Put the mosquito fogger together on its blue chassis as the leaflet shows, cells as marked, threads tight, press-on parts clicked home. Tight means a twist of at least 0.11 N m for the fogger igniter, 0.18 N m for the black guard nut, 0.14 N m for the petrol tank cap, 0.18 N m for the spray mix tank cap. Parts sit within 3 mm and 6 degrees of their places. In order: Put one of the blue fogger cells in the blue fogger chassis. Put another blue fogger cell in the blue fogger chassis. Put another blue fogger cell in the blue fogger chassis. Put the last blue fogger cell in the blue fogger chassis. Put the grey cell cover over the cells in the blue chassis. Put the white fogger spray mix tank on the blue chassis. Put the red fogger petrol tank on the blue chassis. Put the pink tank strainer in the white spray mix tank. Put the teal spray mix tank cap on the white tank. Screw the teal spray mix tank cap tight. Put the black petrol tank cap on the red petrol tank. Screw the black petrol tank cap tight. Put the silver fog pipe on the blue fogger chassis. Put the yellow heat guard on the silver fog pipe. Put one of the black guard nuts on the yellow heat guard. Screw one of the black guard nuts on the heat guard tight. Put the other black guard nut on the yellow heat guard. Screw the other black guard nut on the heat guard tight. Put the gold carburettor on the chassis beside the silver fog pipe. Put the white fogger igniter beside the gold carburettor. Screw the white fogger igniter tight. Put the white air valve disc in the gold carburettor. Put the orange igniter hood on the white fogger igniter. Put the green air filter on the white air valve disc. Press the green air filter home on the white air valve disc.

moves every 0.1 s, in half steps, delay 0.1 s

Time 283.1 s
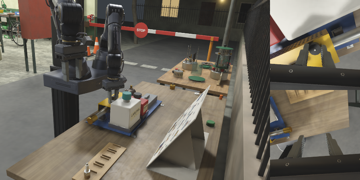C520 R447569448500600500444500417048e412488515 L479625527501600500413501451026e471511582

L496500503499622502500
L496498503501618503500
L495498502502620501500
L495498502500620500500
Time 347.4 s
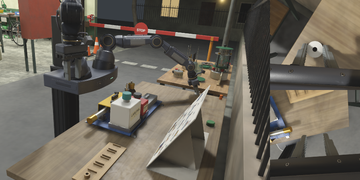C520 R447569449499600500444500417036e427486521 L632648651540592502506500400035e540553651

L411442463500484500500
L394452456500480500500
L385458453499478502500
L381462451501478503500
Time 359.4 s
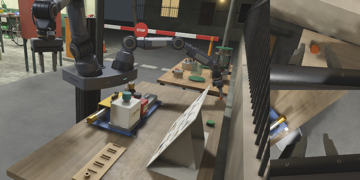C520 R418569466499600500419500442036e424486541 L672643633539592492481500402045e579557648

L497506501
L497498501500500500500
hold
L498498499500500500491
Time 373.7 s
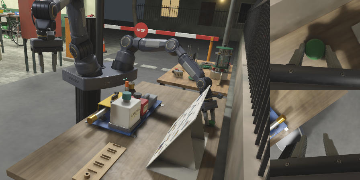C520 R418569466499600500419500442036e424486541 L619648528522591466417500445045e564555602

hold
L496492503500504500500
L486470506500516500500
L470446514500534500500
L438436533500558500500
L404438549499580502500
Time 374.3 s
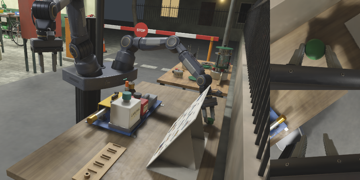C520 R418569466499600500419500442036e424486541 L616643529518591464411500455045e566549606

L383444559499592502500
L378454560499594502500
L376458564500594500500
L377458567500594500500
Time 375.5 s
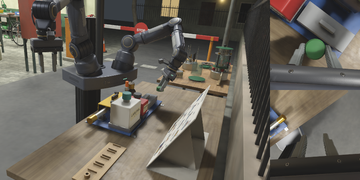C520 R418569466499600500419500442036e424486541 L547615567460592495488500599045e570525640

L389460573502592501500
L390460571502594501500
L393466570502592501500e483488455
L399474567502588501500
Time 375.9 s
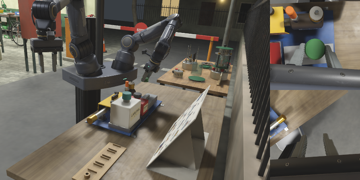C520 R418569466499600500419500442036e424486541 L520606584468592524561500579045e566518636

L424496550502568501500
L448512534502548501500
L476514517501524503500
L492506507499508502500
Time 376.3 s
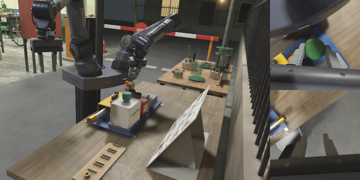C520 R417569466500600500419500442036e424486541 L504604595485591538592499539045e562518624

hold
hold
L500516500
L500530500
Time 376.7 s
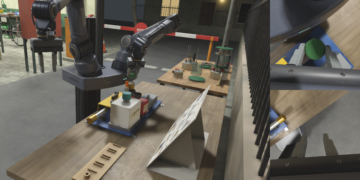C520 R418569466499600500419500442036e424486541 L503605596485591538594500535045e562519623

L500530500
L499522502
L499518502
L499516502
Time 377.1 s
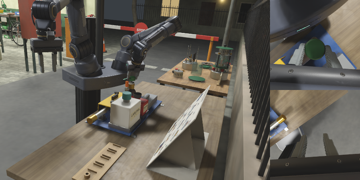C520 R418569466499600500419500442036e424486541 L503611595485591538593500536045e563522620

hold
hold
hold
L501504503
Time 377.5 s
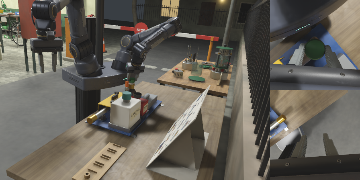C520 R418569466500600500419500442036e424486541 L503613595485591538593500536045e563524619

L501510503
hold
L499502502
hold
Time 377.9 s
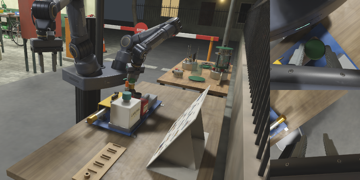C520 R418569466500600500419500442036e424486541 L503614595485591538593500536045e564524618

hold
L499500502500500500516
hold
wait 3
L500500504
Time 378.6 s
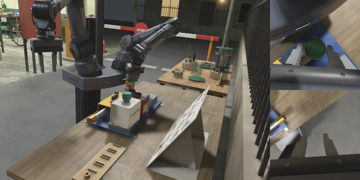C520 R418569466499600500419500442036e424486541 L503614595485591538593500536060e563524618

hold
hold
hold
L499478502
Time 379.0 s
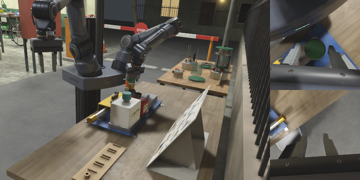C520 R418569466500600500419500442036e424486541 L503615596485591538593500536061e564524618

L499460502495500497500
L500468500472500490500
L502488501451500481500
L501496503448500479500e475438557
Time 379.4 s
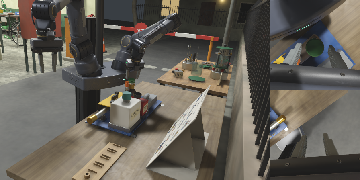C520 R418569466500600500419500442036e424486541 L503609595488595531593500536061e562518623

L499498502458500485491
L498500499475500491500
L499500502490500497500
hold
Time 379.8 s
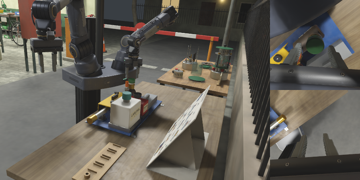C520 R418569466500600500419500442036e424486541 L503609595500600500593500536055e557508632

L499498502500500500491
hold
L499500502500500500491
hold
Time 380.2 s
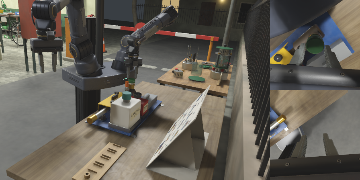C520 R418569466499600500419500442036e424486541 L503609595500600500593500536036e557507632

L501500503500500500491
hold
L499498502500500500492
hold
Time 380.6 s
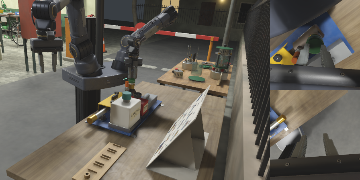C520 R418569466499600500419500442036e424486541 L503609595500600500593500536018e557508632

L499502502
L501512503
L501524503
L499528502
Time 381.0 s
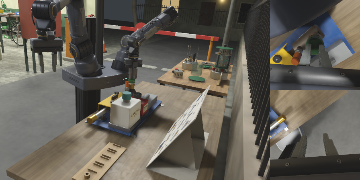C520 R418569466500600500419500442036e424486541 L503611595500600500593500536016e557508631

L499530502
L499532502
hold
R500500500 L500500500500500500500
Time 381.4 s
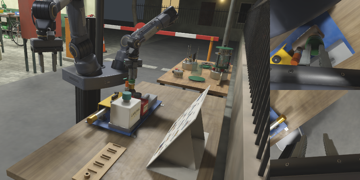C520 R418569466500600500419500442036e425486540 L503611595501600500593499536017e557508630

hold
hold
hold
hold
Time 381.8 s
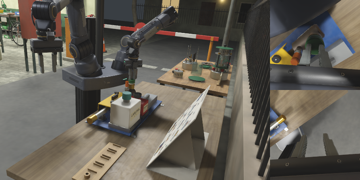C520 R418569466499600500419500442036e424487540 L503611595501600500593499535016e557508630

L498494504500500500540
L500464504500500500540
L503424504500500500540
L511390513500500500540e471450611
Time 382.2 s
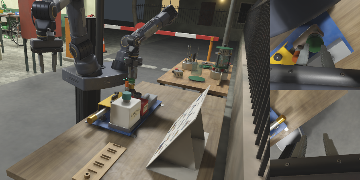C520 R418569466499600500419500442036e424486541 L503606595501600500593499536032e556506633

L523376525500500500540e455450641
L532404537e440454640
L538444545e453478615
L542462549e495518597
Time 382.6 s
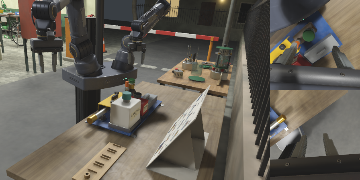C520 R418569466500600500419500442036e424486540 L508585600501600499593499536079e546496659

L544468550e536554582
R501498503 L549476553e545572578
L547488552e532568573
L529496535e516542547
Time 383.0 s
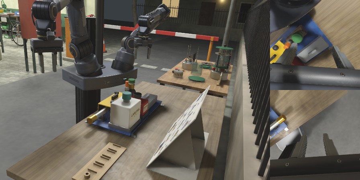C520 R418569466499600500419500442036e424486540 L518579610500600500593500536079e550505678

Le505514516
L501500503
hold
hold
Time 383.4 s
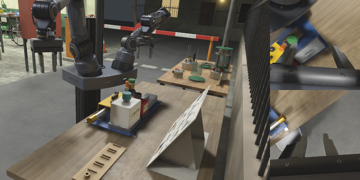C520 R418569466499600500419500442036e424486540 L521579613501600500593499536079e552511684

hold
hold
L498500504
hold
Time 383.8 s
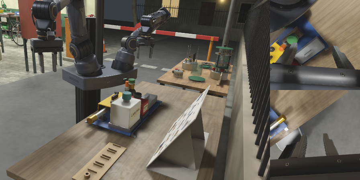C520 R418569466499600500419500442036e424486540 L521579613501600500593499536079e552510683

hold
hold
hold
hold
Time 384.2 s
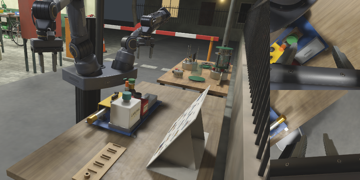C520 R418569466499600500419500442036e424486540 L521579613501600500593499536079e552511684

done
